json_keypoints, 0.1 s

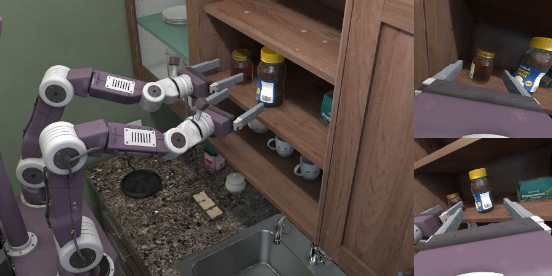R 575 -149 768, 96 28 0, 28 -96 0, 110. L 648 35 760, 100 6 0, 6 -100 0, 109. Camera -76 -1086 1446, 41 71 -57, 86 -52 -3
{"right": {"points": [459.8, -182.0, 767.9, 557.0, -86.2, 767.7, 593.1, -211.1, 767.8]}, "left": {"points": [528.2, 27.8, 760.1, 652.0, -29.3, 759.9, 644.0, 99.9, 760.1]}}

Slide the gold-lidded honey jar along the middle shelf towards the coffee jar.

{"right": {"points": [457.7, -182.0, 768.4, 555.0, -86.2, 768.3, 591.1, -211.1, 768.5]}, "left": {"points": [477.0, 23.8, 764.1, 601.0, -33.0, 763.4, 592.5, 96.2, 763.6]}}
